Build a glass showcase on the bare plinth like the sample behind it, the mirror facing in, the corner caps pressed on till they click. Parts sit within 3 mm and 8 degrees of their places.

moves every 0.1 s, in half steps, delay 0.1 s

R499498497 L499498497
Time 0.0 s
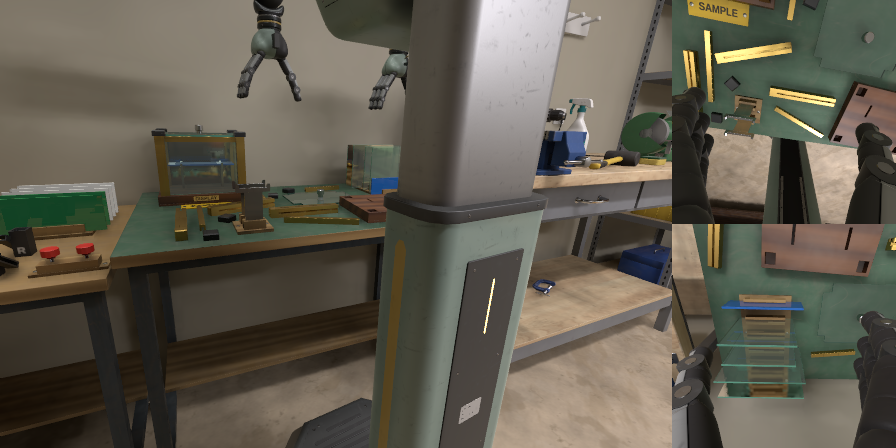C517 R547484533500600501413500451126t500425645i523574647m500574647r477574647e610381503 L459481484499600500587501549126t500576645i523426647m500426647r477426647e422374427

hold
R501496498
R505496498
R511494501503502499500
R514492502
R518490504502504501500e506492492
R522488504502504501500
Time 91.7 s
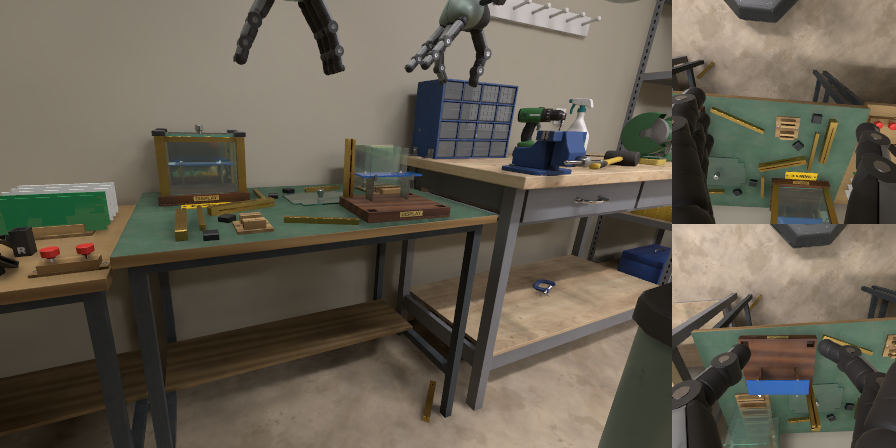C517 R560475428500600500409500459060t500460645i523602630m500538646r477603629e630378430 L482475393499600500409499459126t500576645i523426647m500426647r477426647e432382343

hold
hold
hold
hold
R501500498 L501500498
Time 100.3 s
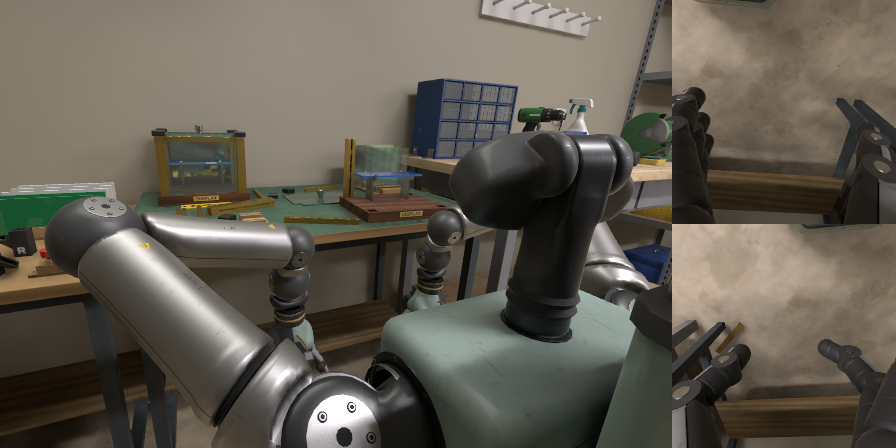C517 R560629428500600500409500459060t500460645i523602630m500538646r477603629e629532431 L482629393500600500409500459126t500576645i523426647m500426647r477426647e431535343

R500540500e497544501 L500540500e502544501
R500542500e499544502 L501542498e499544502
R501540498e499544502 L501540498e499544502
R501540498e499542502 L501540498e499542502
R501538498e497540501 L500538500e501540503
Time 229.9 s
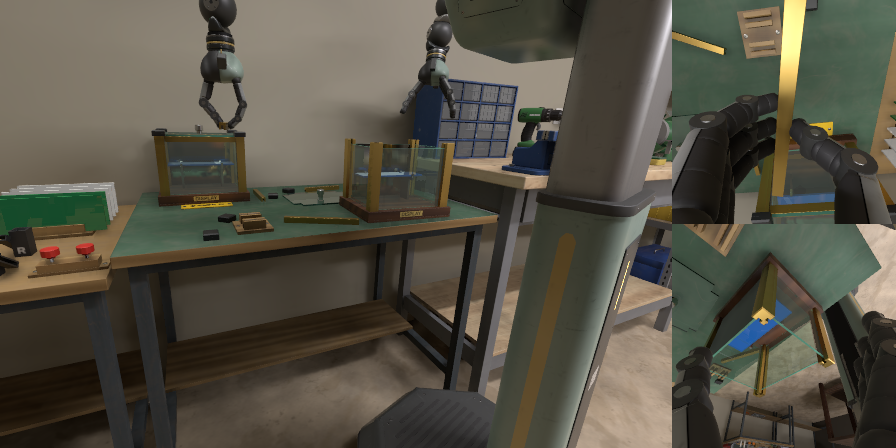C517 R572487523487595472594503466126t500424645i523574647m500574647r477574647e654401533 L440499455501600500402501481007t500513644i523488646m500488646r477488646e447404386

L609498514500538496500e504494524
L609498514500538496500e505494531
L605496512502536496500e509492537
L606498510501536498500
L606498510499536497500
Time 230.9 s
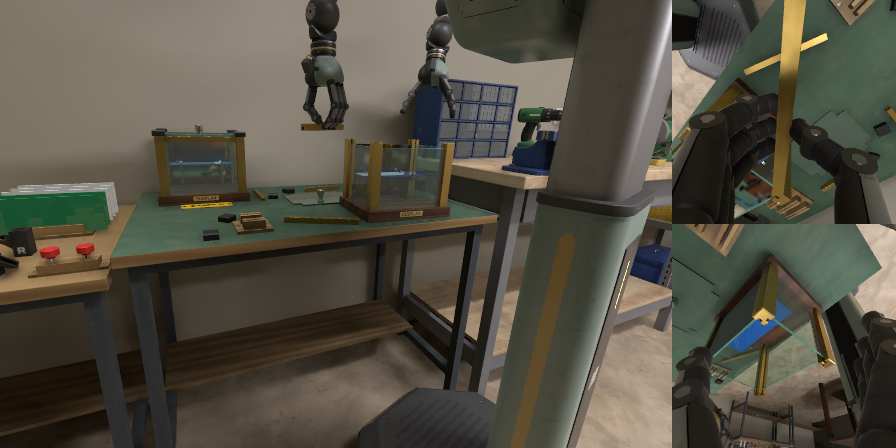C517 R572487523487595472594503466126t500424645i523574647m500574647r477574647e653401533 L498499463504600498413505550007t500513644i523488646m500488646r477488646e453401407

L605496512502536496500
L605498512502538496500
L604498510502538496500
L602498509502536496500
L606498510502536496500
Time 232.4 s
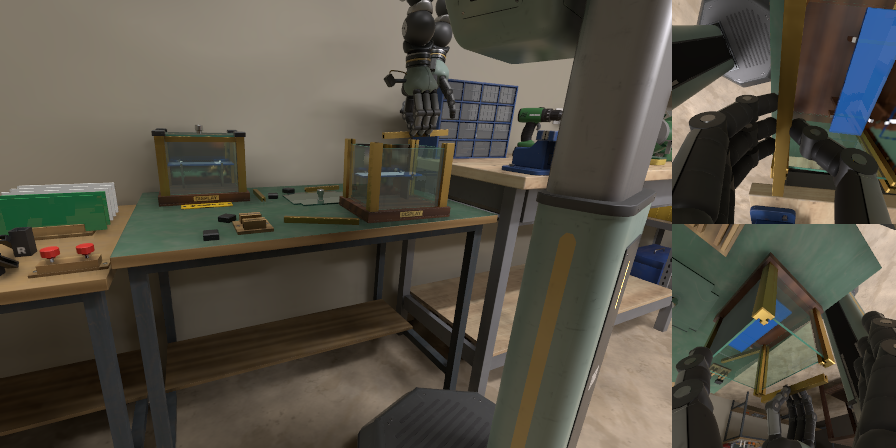C517 R572487523487595472594503466126t500424645i523574647m500574647r477574647e653401533 L554501471507600496465507593007t500513644i523488646m500488646r477488646e485401448

hold
L497504496
L497508496499502502500i500515493m500512495r500515493
L497506496
L499504497499502502500
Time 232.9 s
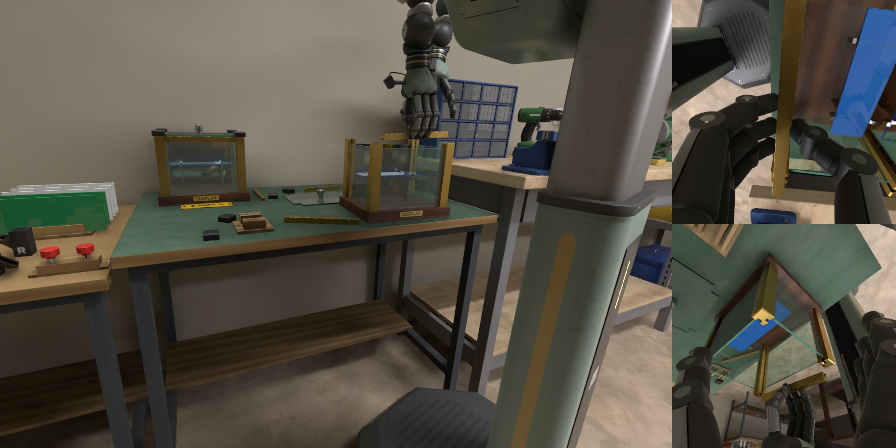C517 R572487523487595472594503466126t500424645i523574647m500574647r477574647e653401533 L554503471507600495466507594007t500513644i523488646m500488646r477488646e486402449

L497506496
L495512496
L494514495
L495514496
L500514496498500504500
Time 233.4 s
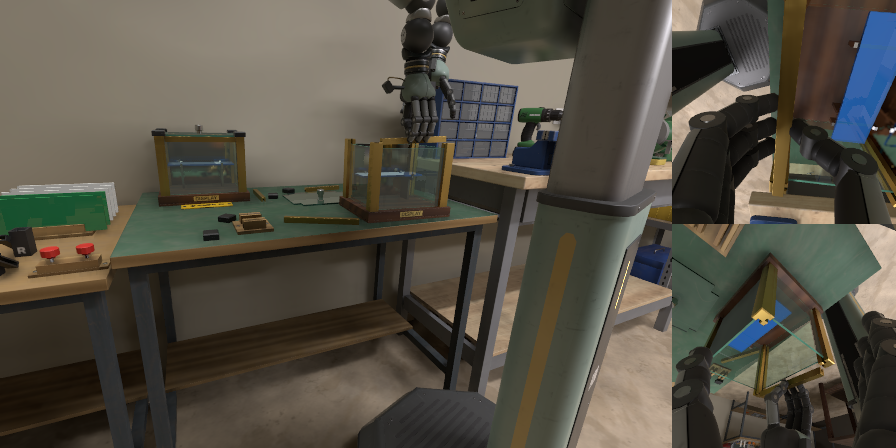C517 R572487523487595472594503466126t500424645i523574647m500574647r477574647e653401533 L553506470506600495466507594007t500513644i523488646m500488646r477488646e486404449

L502512496497500505500
L503510499499500506500
L503510499499500506500t500478489
L502514496
L502516496
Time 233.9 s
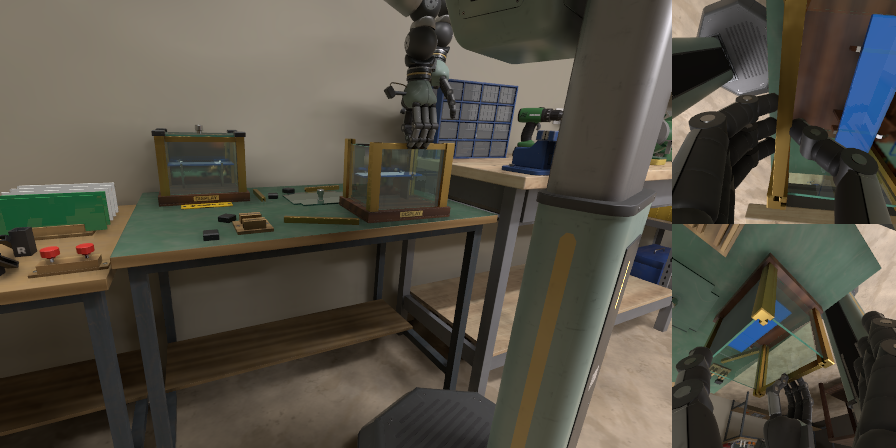C517 R573487523487595472594503466126t500424645i523574647m500574647r477574647e653401533 L553509471501600493466507594007t500513644i523488646m500488646r477488646e490405452

L499510497
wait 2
Lt500483492i500511495m500509497r500511495
Lt500494498i500504499m500503499r500504499
L500500496t500501500i500499500m500499500r500499500
hold
L499500497t500501500i500499500m500499500
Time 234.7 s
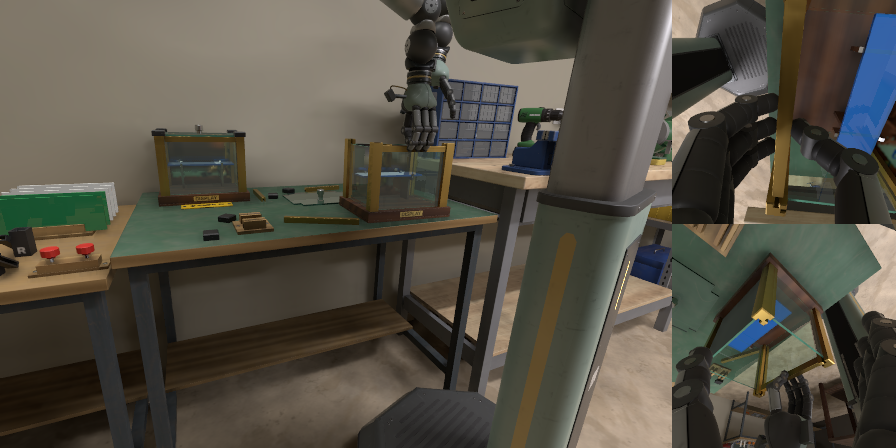C517 R572487523487595472594503466126t500424645i523574647m500574647r477574647e653401533 L553511471501600493466507594009t500514644i523487646m500487646r477487646e490407453

Lr500499500
Lt500503500i500497500m500497500r500497500
L500494496t500507500i500493500m500493500r500493500
L500470496t500507500m500494500
L494448495t500505500
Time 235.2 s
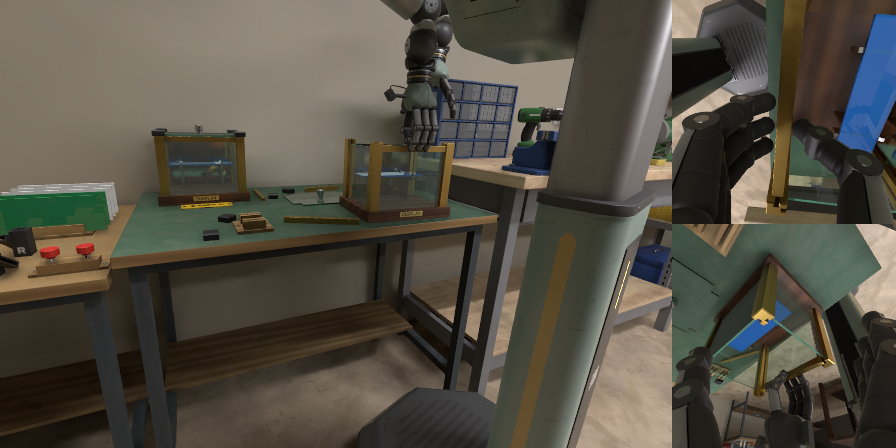C517 R572487523487595472594503466126t500424645i523574647m500574647r477574647e653401533 L553510470501600493466507594019t500519645i523482646m500482646r477483646e490406452

L460452486503506499500
L426472474504512500500
L406486469504516500500
L403494467503516499500e428480433
L405496468503516499500
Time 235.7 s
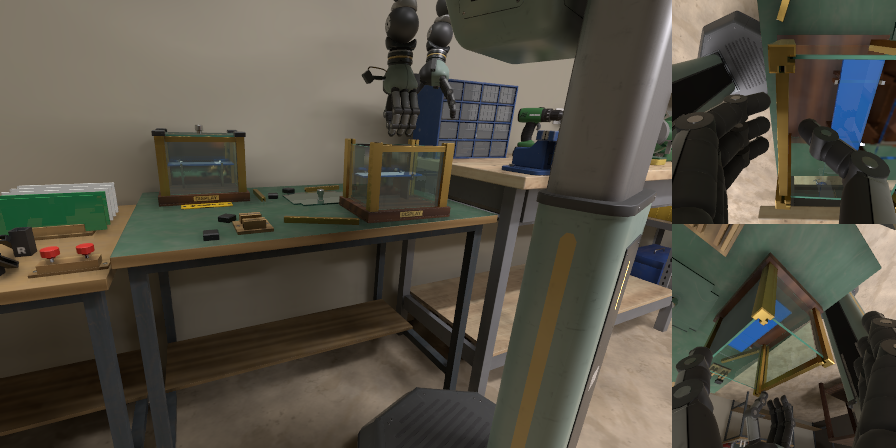C517 R572487523487595472594503466126t500424645i523574647m500574647r477574647e653401533 L537501465501600496475504597025t500522645i523479646m500480646r477479646e477399441

L405498468504518502500
L406504469504516502500
L405512468504516502500
L406524469502516501500
L413538470502516501500e459520432
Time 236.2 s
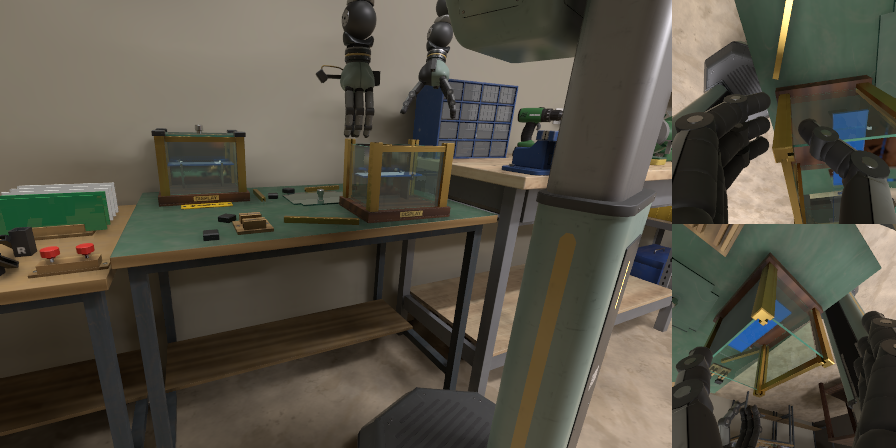C517 R573487523487595472594503466126t500424645i523574647m500574647r477574647e654401533 L511503458500600499490501600025t500522645i523479646m500480646r477479646e460397420

L428558475504512502500e469532450
L443576480504510502500e477548469
L466588488
L486596493
L495596496e499580515
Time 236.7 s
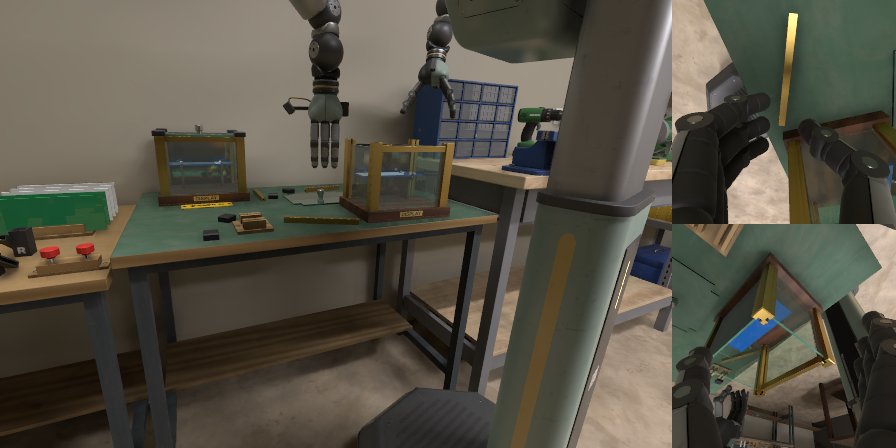C517 R572487523487595472594503465126t500424645i523574647m500574647r477574647e654401533 L495522453501600500499500600025t500522645i523479646m500480646r477479646e452408408

Re495502502 L499596497e500586509
L502580496e505568509
L500560496e506546507
L500532496e506528505
L501510498
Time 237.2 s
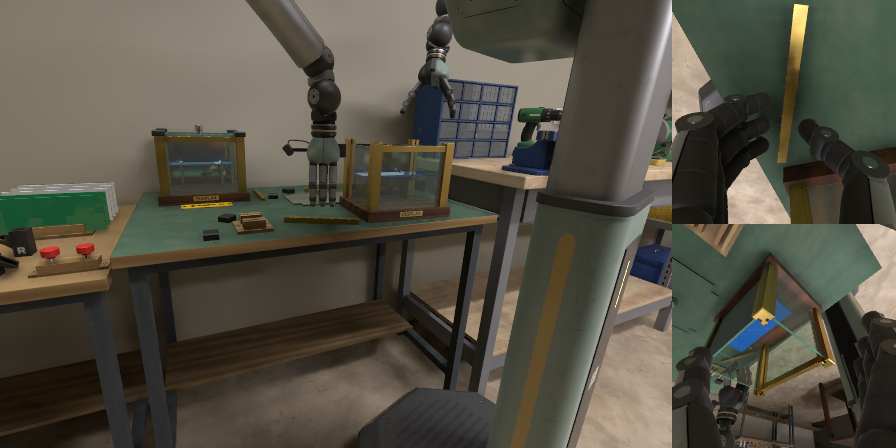C517 R572487523487595472594503466126t500424645i523574647m500574647r477574647e654401533 L495544453500600500499500600025t500522645i523479646m500480646r477479646e452427411

hold
L501498498500502500500
hold
hold
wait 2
L501496498
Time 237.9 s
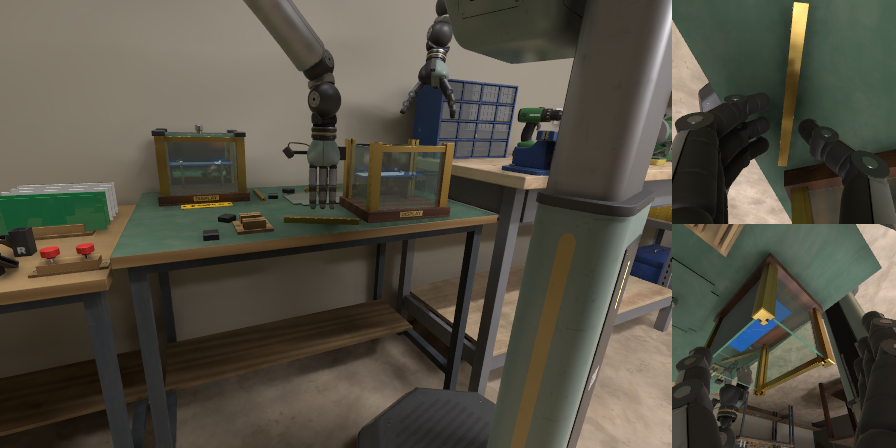C517 R572487523487595472594503466126t500424645i523574647m500574647r477574647e654401533 L495545453500600500500500600025t500522645i523479646m500480646r477479646e452428411

hold
hold
L501500498
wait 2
L497522505
L498546510499502502500
L497554505e513550510
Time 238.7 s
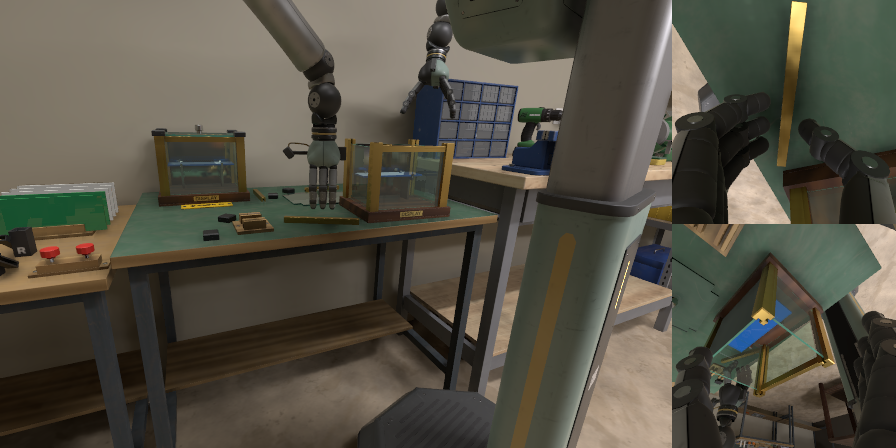C517 R572487523487595472594503466126t500424645i523574647m500574647r477574647e654401533 L495546454500600500500500600025t500522645i523479646m500480646r477479646e453429412

L499550502e507554494
L499530497
L500508496
Lt500501501
Lt500498500i500501500m500501500r500501500
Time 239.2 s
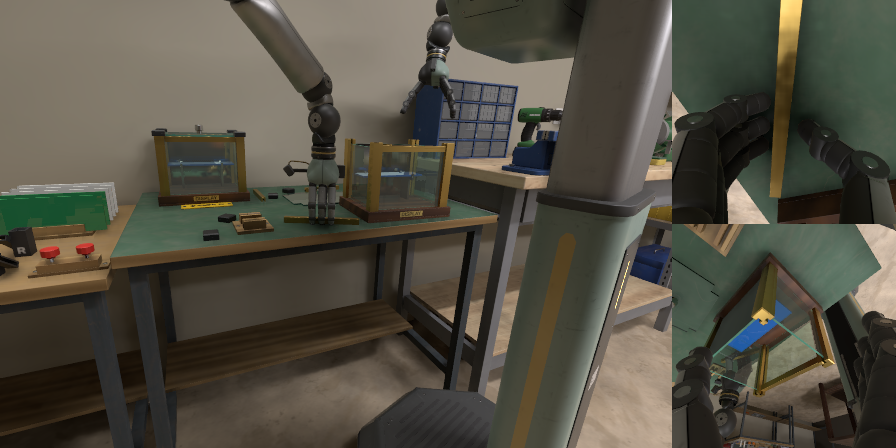C517 R573487523487595472594503466126t500424645i523574647m500574647r477574647e654401533 L495556455500600500501500600024t500522644i523480646m500480646r477480646e454438412

Lt500493498i500504499m500503499r500503499
L500502496t500484494i500508498m500508498r500508498
L500500496t500476489i500513496m500512496r500513496
Lt500480491i500512497m500511497r500512497
Lt500484493i500511497m500511497r500511497
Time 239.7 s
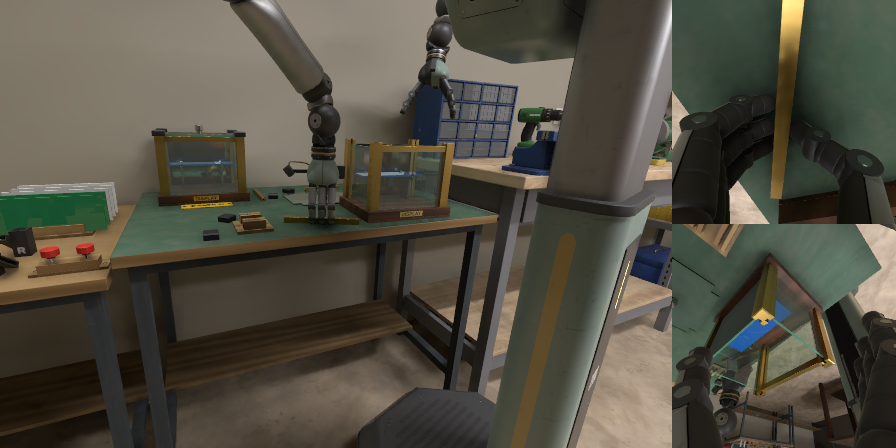C517 R572487523487595472594503466126t500424645i523574647m500574647r477574647e654401533 L495556455500600500501500600008t500511641i523485645m500485645r477485645e454438412

hold
Li500511496m500512496r500511496
Lt500484493i500512496r500511496
L499498497
hold
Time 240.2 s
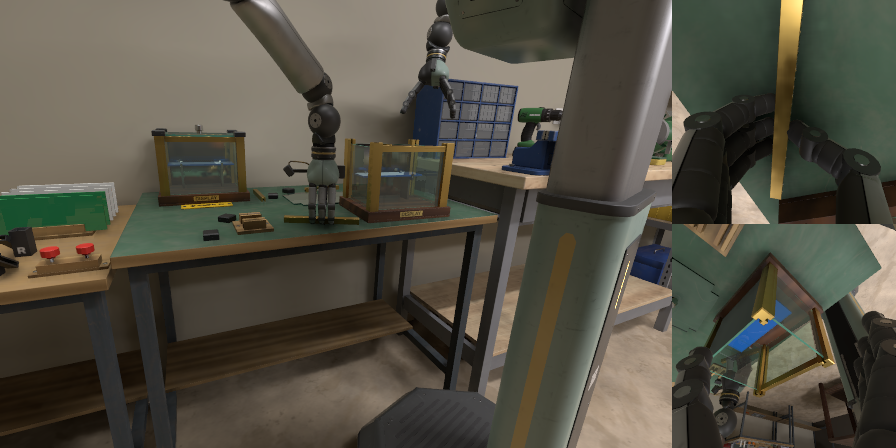C517 R572487523487595472594503466126t500424645i523574647m500574647r477574647e654401533 L495556455500600500501500600007t500511641i523486645m500486645r477486645e454438412

hold
R499484497 L501472498
R499472497 L501442498
R502478496 L501418498
L501404498
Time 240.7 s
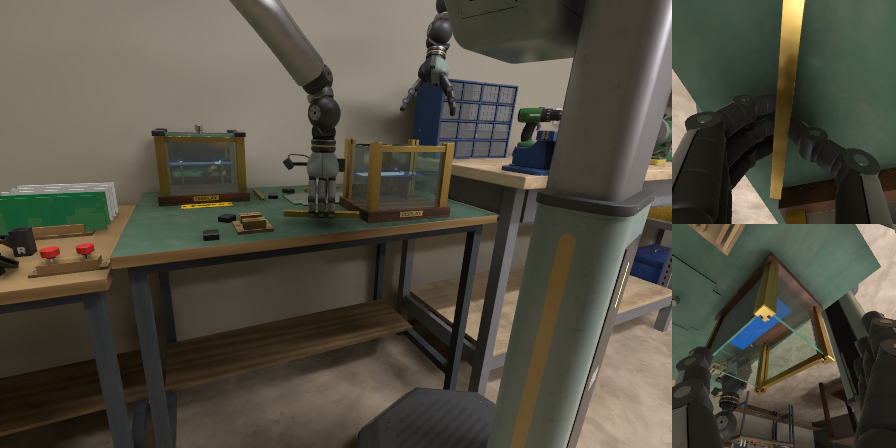C517 R572484523487595472594503466126t500424645i523574647m500574647r477574647e654400533 L495550455500600500501500600007t500511642i523486646m500486645r477486645e453434411

L500398500
L502398501
L500398500e493430486
L501400498e496432485
L501398498500500500500e500436482
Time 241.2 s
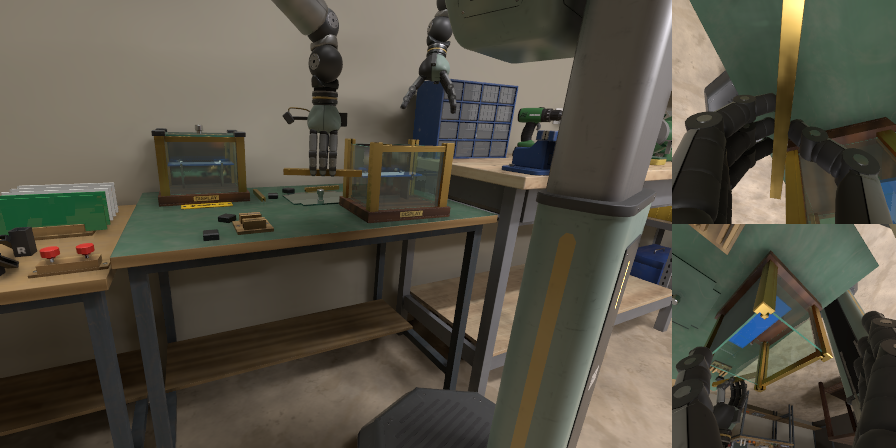C517 R572483523487595472594503466126t500424645i523574647m500574647r477574647e654400533 L495523455499600500501500600007t500511642i523486646m500486645r477486645e450417407

L501404498e505428485
L500416500e510426489
L500436500e509448491
L503464499e503472493
L501488498
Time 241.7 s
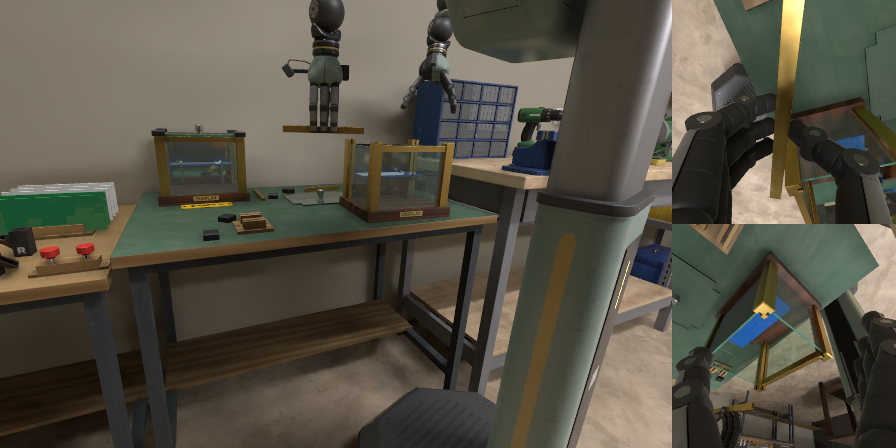C517 R573483523487595472594503466126t500424645i523574647m500574647r477574647e654400533 L495499455499600500501500600007t500511642i523486646m500486645r477486645e452399402

hold
R499498497
hold
hold
B501501497
B502502487
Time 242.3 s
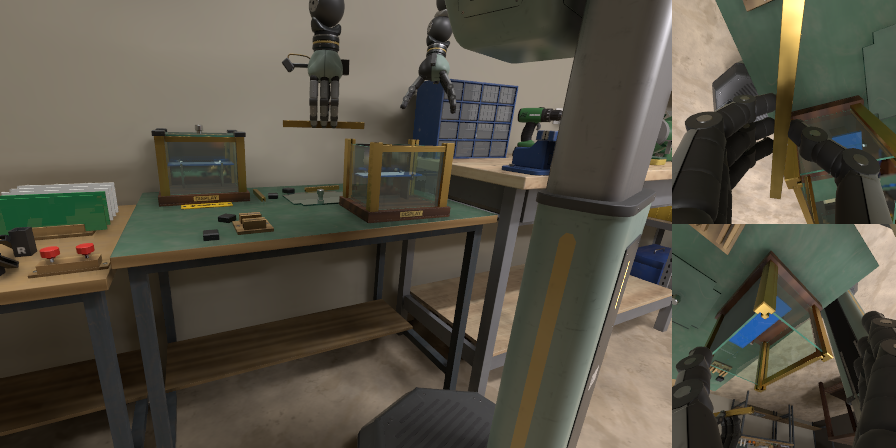C517 R572483523487595472594503466126t500424645i523574647m500574647r477574647e654400533 L495497455499600500501500600007t500511642i523486646m500486645r477486645e452398402

B504505474
B507507460
B509509448
B510510440
B512512432
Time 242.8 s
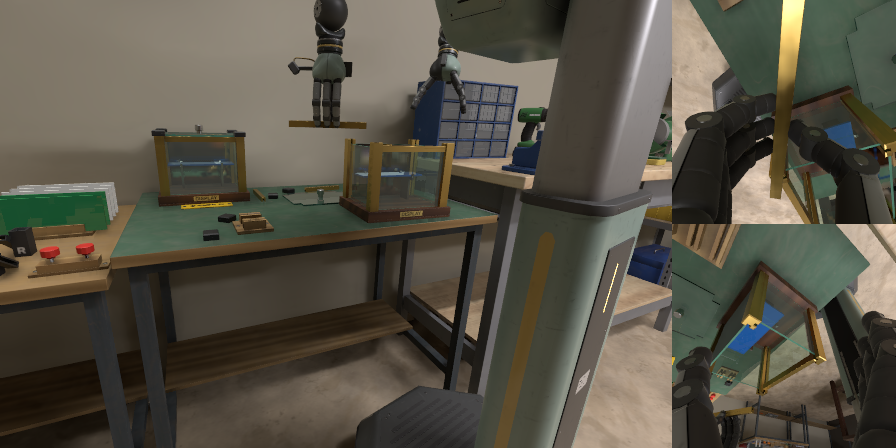C517 R582483524484595474589503455126t500424645i523574647m500574647r477574647e664400525 L497497465499600500512500599007t500511642i523486646m500486645r477486645e449398418

B513513428
B513513427
B513512427
B512511431
B510510438
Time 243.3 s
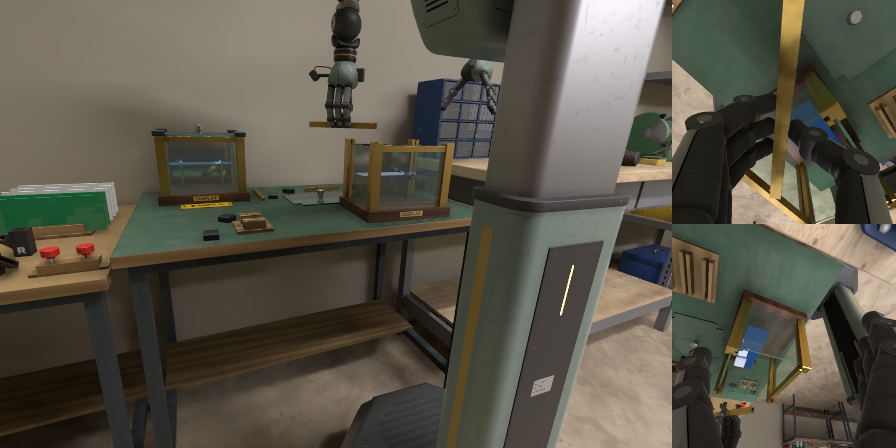C517 R605483523478595479574503433126t500424645i523574647m500574647r477574647e685400502 L508497489499600500538500592007t500511642i523486646m500486645r477486645e449398456

B509509448
B507507459
L497498496501500498500 B505505472
B502503486
hold
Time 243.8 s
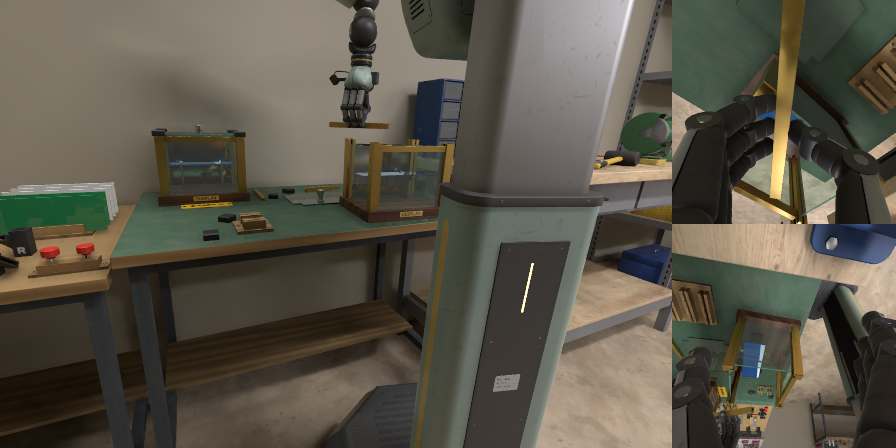C517 R621483519474595484561503421126t500424645i523574647m500574647r477574647e695400483 L519497503500600500554500584007t500511642i523486646m500486645r477486645e454398481

hold
hold
hold
hold
hold
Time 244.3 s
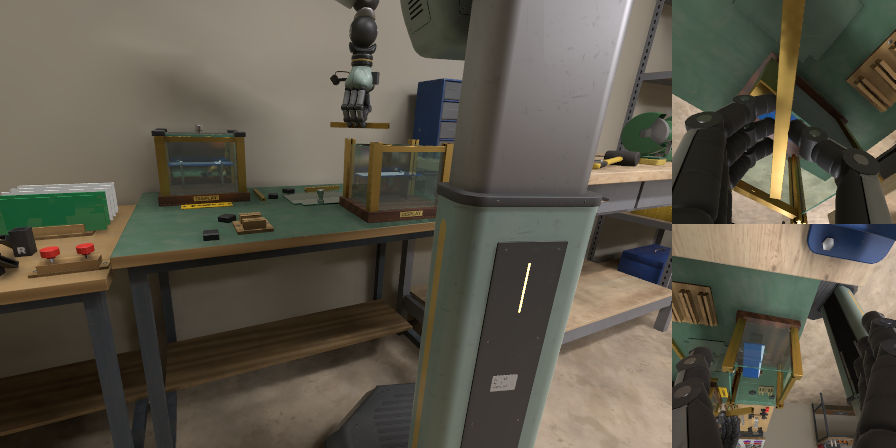C517 R621483519474595484560503420126t500424645i523574647m500574647r477574647e695400483 L519497503500600500555500584007t500511642i523486646m500486645r477486645e454398482

hold
hold
L505498498500520500500
L513498502502544501500
L518498504501558503500
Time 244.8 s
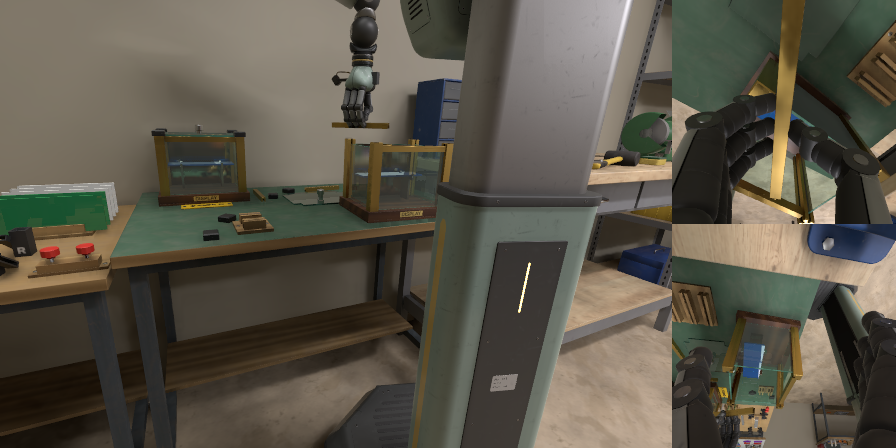C517 R621483519474595484560503420126t500424645i523574647m500574647r477574647e695400483 L520497504500600500563500577007t500511642i523486646m500486645r477486645e454398482

L521498503501566503500
L521498503501570503500e530488516
L521498503501572503500e530486516
L521498503501572503500e530488516
L521498503501572503500e526492515
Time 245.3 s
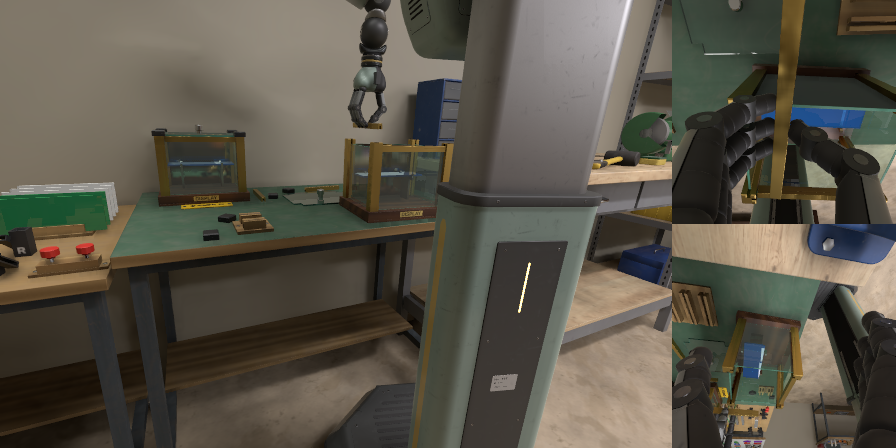C517 R621483519474595484560503420126t500424645i523574647m500574647r477574647e695400483 L525497505497600502597502524007t500511642i523486646m500486645r477486645e462395487

L521498503499570502500e529492514
L521498503498570504500e531490515
L521498503498570504500e532490513
L521500503498572504500e532490513
L520500505498572504500e530490512
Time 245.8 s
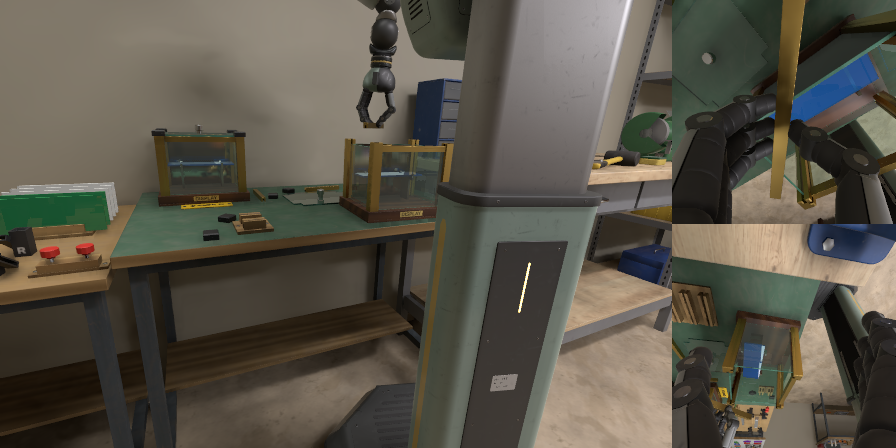C517 R621483519474595484560503420126t500424645i523574647m500574647r477574647e695400483 L532498507495600502590505458007t500511642i523486646m500486645r477486645e470392491

L520500505498570504500e532490511
L521500503498572504500
L521502503498568504500
L515510501498554504500i500512495r500511496
L509518500499536502500
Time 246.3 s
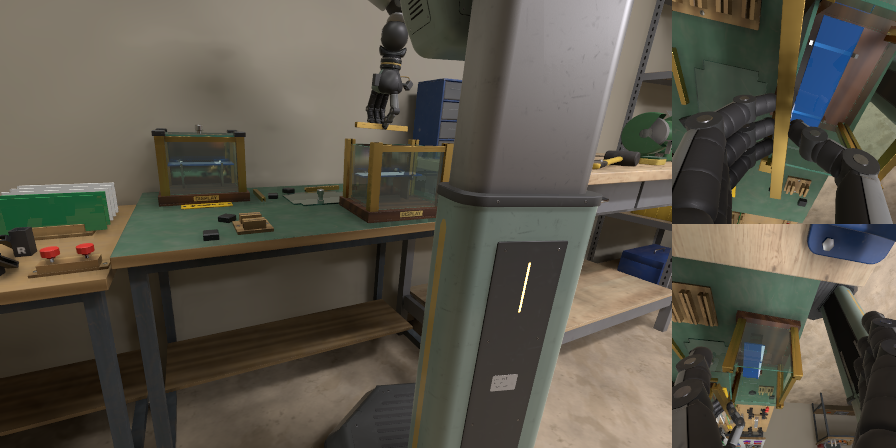C517 R621483519474595484560503420126t500424645i523574647m500574647r477574647e695400483 L538498509493600504546507411007t500511642i523487646m500486645r477486645e478390494

L503514499500518500500
L499508497
hold
hold
hold
L497504496
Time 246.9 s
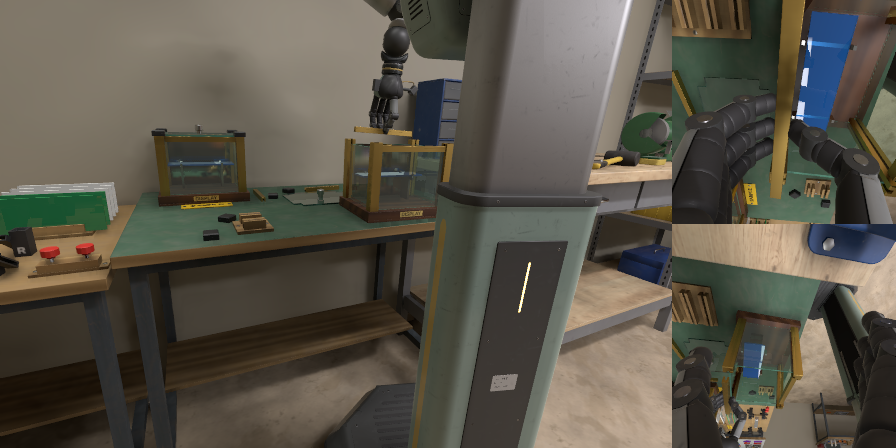C517 R621483519474595484560503420126t500424645i523574647m500574647r477574647e695400483 L538501509493600504535506407007t500511642i523487646m500486645r477486645e481391495

L495508496502502501500
L495506497
L496504498
L499506497
L502512496
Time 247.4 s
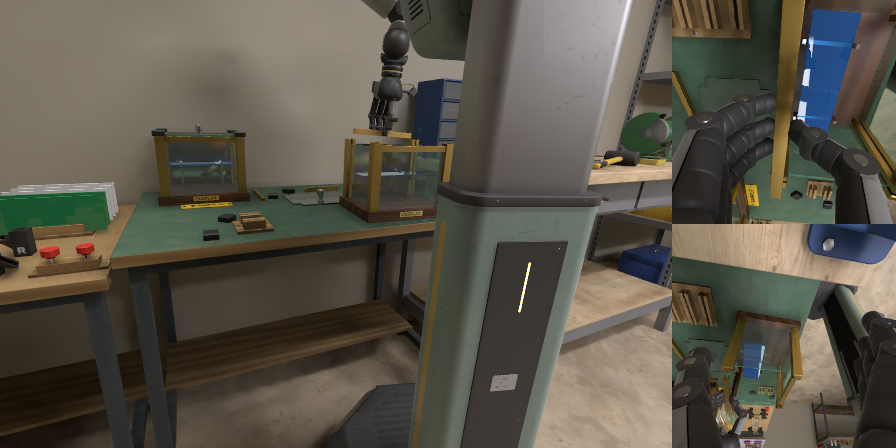C517 R621483519474595484560503420126t500424645i523574647m500574647r477574647e695400483 L538503509493600505534507406007t500511642i523487646m500486645r477486645e481392496

L503514499
L503514499
L499514497501500498500
L495512496503500495500
L495510496503500495500
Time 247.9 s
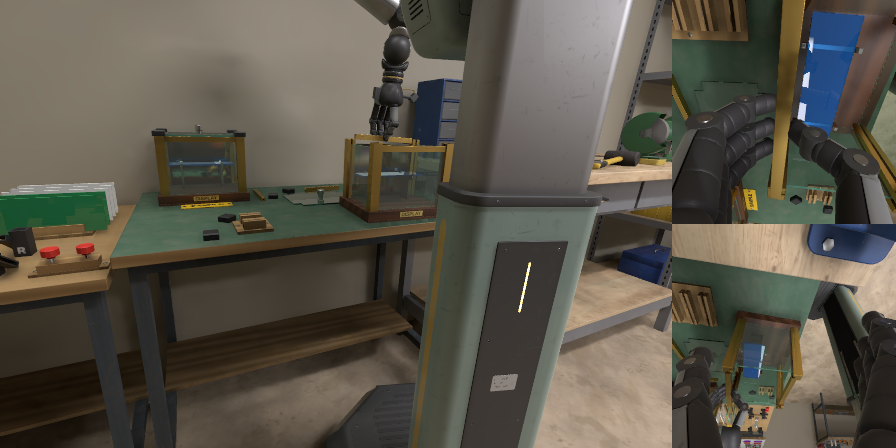C517 R621483519474595484560503420126t500424645i523574647m500574647r477574647e695400483 L539507509493600505534507406007t500511642i523487646m500486645r477486645e482395497

L495510497503500495500
L495514497
L497516496501500498500
L499510497
hold
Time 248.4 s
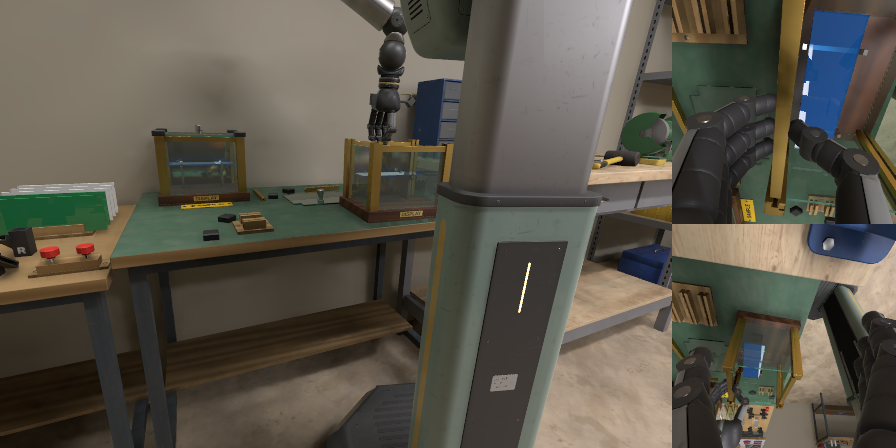C517 R621483519474595484560503420126t500424645i523574647m500574647r477574647e695400483 L538511509497600507535507406007t500511642i523487646m500486645r477486645e479398497

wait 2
Lt500487494i500509496m500508497r500508497
L499500497t500496498i500503499m500503499r500503499
Lt500501500i500499500m500499500r500499500
L499500497
Lt500501500i500499500m500499500r500499500
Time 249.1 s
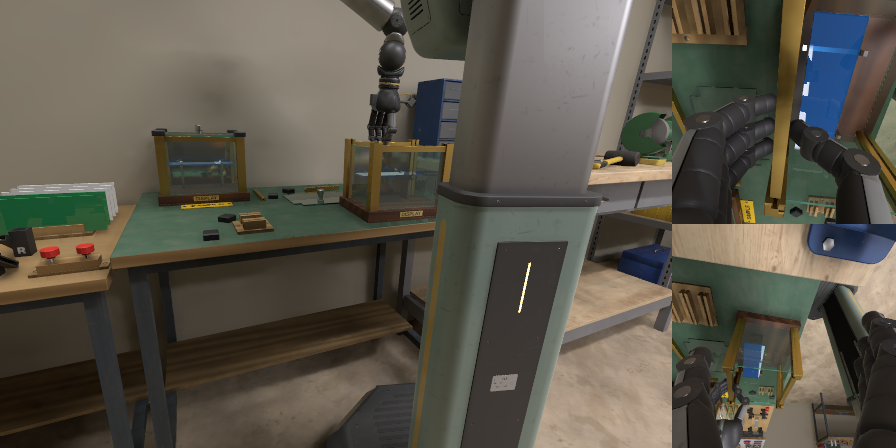C517 R621483519474595484560503420126t500424645i523574647m500574647r477574647e695400483 L538511509497600507535508406009t500512642i523486646m500485646r477485646e479398497

Li500499500m500499500r500499500
Lt500503500i500497500m500497500r500497500
L499494497
L498468499
L491446500500498500500t500504501i500498500m500498500
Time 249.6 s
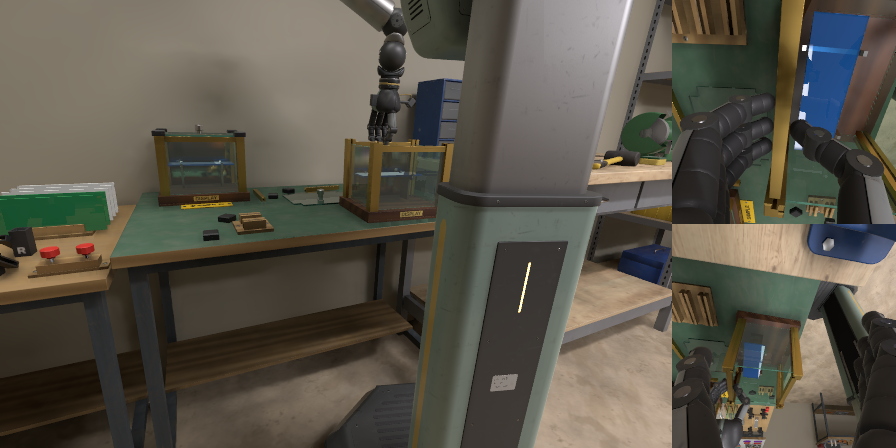C517 R621483519474595484560503420126t500424645i523574647m500574647r477574647e695400483 L538511509497600507535507406015t500515642i523483646m500483646r477482646e479398497

L457456506499482502500t500505502m500498501r500498501
L422478511496464503500i500498501e444484469
L401494517496454503500t500504502
L396502519498452504500
L399506516497454505500t500502501
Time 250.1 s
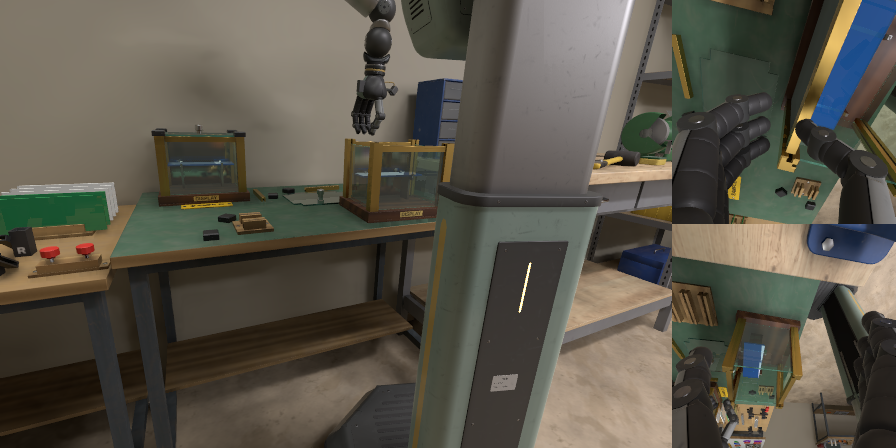C517 R621483519474595484560503420126t500424645i523574647m500574647r477574647e695400483 L524502512494600504555507417022t500520644i523480647m500480647r477480647e467392489

L401506517499454506500
L399506516501452507500
L401506517501452507500e461508470
L398506518501454507500e468508474
L398506518501454507500e470510475
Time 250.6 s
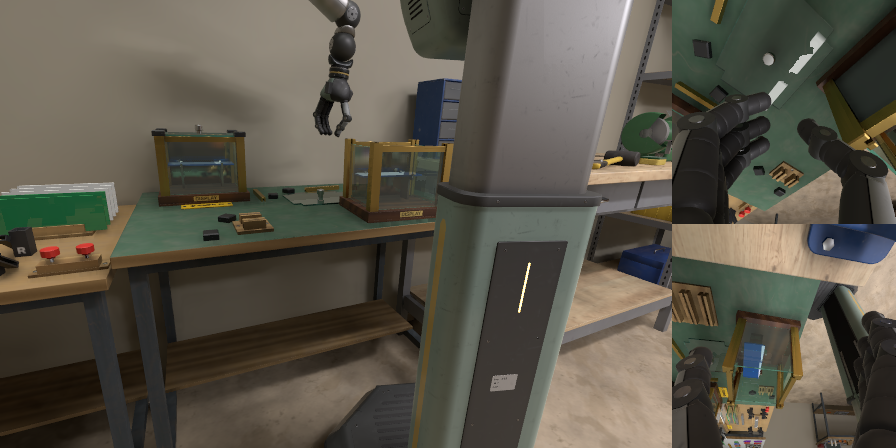C517 R621483519474595484560503420126t500424645i523574647m500574647r477574647e695400483 L496504517489599499586509449024t500521645i523480647m500480647r477480647e453395480

L401506517501454507500
L399506516502454510500
L401506517504454511500
L399508516504454511500
L402508515505456509500
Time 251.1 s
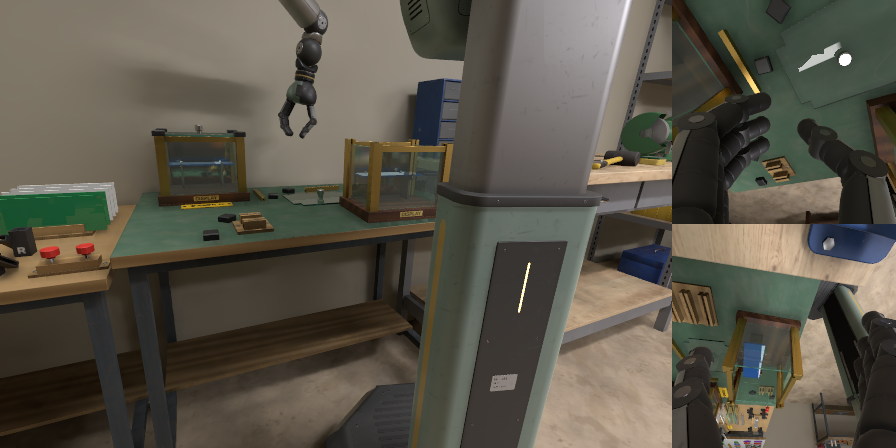C517 R621483519474595484560503420126t500424645i523574647m500574647r477574647e695400483 L468506522483598494598516491024t500521645i523480647m500480647r477480647e445399473

L401510517506454510500
L401514517506454512500e501516507
L408522516506458512500e507518514
L441534512505472509500e507526517
L471540504502488505500e503534512
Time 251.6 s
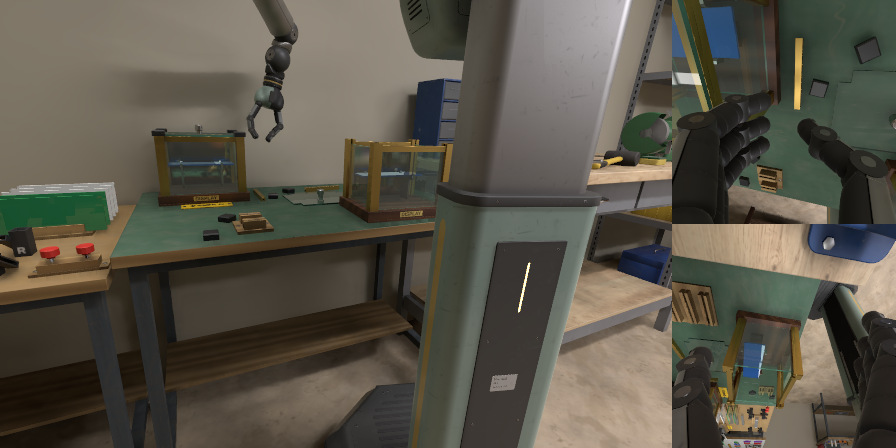C517 R621483519474595484560503420126t500424645i523574647m500574647r477574647e695400483 L441510527478597490591524533024t500521645i523480647m500480647r477480647e443403472

L490526498501496503500
L499508497
hold
hold
hold
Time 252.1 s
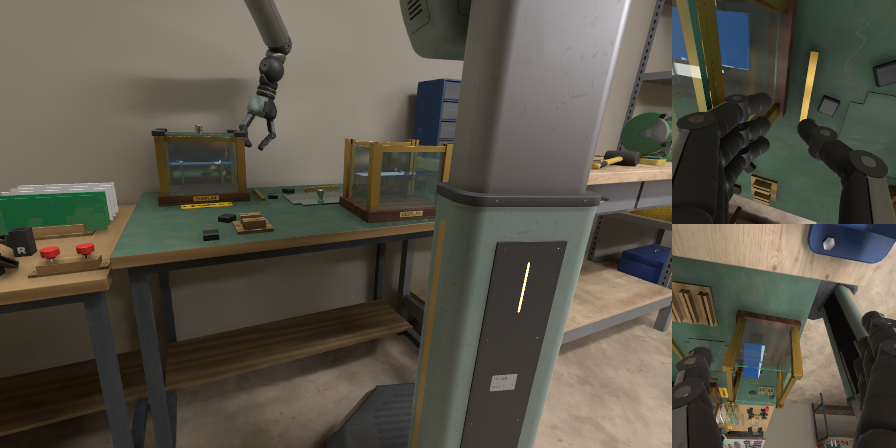C517 R621483519474595484560503420126t500424645i523574647m500574647r477574647e695400483 L438516528476597489588526539024t500521645i523480647m500480647r477480647e443408473

hold
hold
L503498499
hold
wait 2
L503522504t500498500i500501500m500501500r500501500
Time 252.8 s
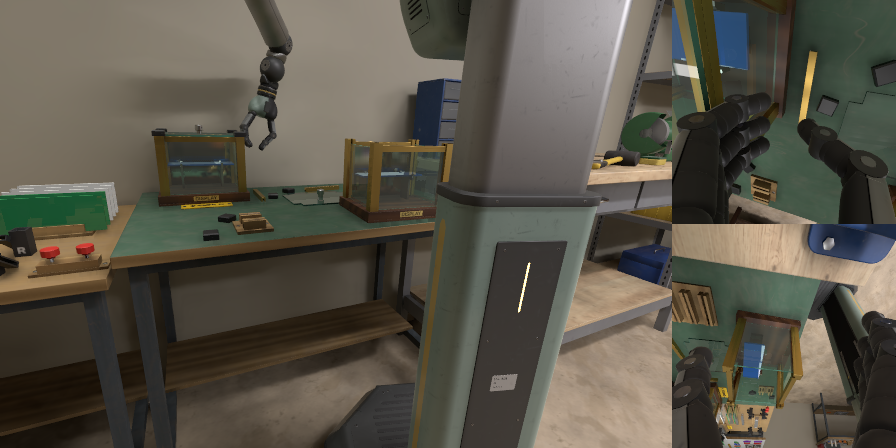C517 R621483519474595484560503420126t500424645i523574647m500574647r477574647e695400483 L438516528476597489588526539024t500521645i523480647m500480647r477480647e443408473

L504544511t500493498i500504499m500504499r500504499e509542518
L503536508500502500500t500498500i500502500m500501500r500501500e508538515
L501522503t500492498i500505499m500504499r500505499e506520510
L500528500t500502501i500500501m500500501r500500501e506524510
Re498498504 L499544497i500499500e506538510
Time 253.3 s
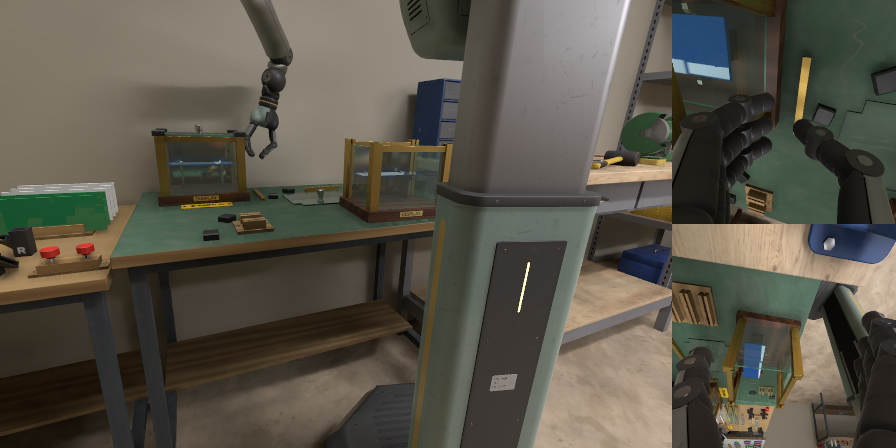C517 R621483519474595484560503420126t500424645i523574647m500574647r477574647e695400483 L439524530477597490589526538016t500516644i523483646m500483646r477483646e444414476

L500554496m500499500r500498500e508546511
L499556497e510546511
L499558497e515538514
L501556498e515546511
L501556498e514554509
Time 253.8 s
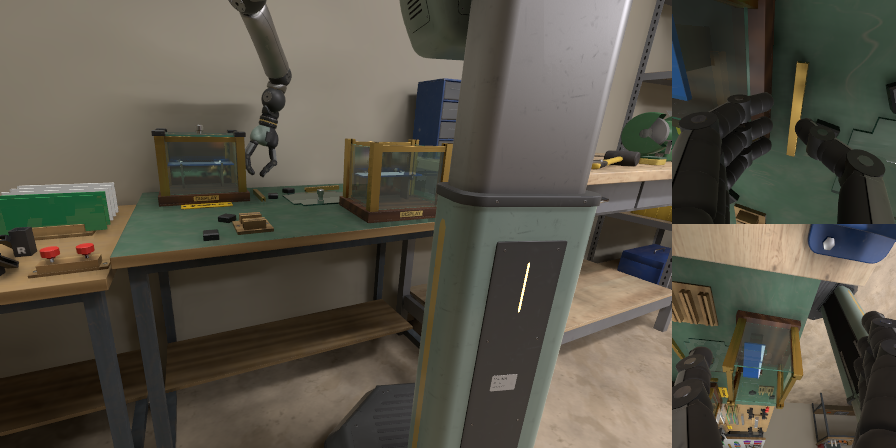C517 R621483519474595484560503420126t500424645i523574647m500574647r477574647e695400483 L438540530477597489589526538019t500519645i523482646m500482646r477482646e446425478

L500556496
L499552497502500501500
L499548497
L499530497
hold
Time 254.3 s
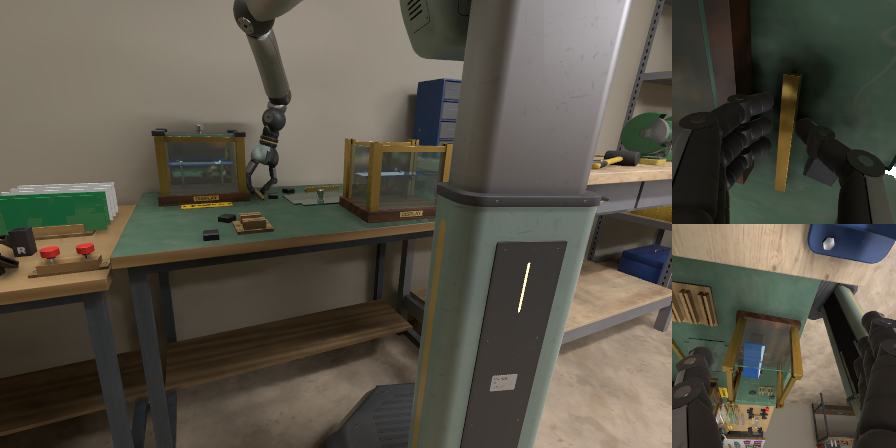C517 R621483519474595484560503420126t500424645i523574647m500574647r477574647e695400483 L438554530477597489589526539018t500518644i523482646m500482646r477482646e450436480

L499502497
L499502497t500503501
Lt500500501i500501500m500501500r500501500
L499500497t500497501i500505500m500504500r500504500
L499498497
Lt500496500i500505500m500504500r500504500
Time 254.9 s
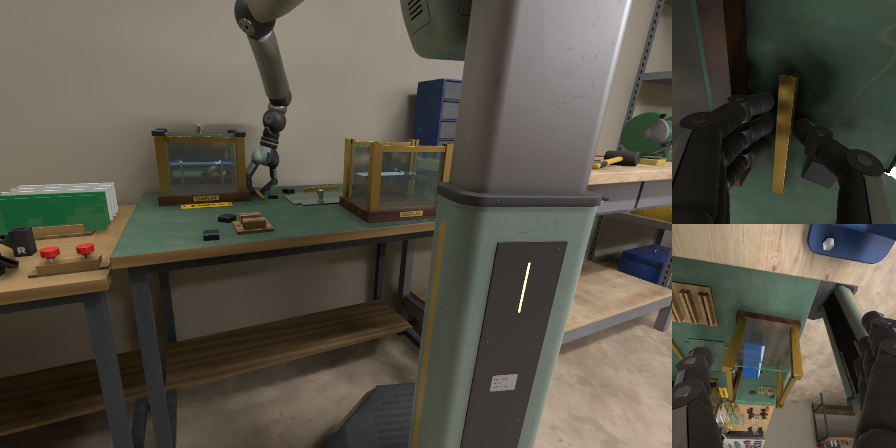C517 R621483519474595484560503420126t500424645i523574647m500574647r477574647e695400483 L439555530477597490589525539016t500516644i523483647m500483646r477483646e450437481

Lt500496500i500505500m500504500r500504500
Lt500501500i500501500m500504500r500504500
Lt500498499i500501499m500501499r500501499
Lt500492496i500504498m500503498r500503498
L501498498t500485494i500507498m500505498r500505498
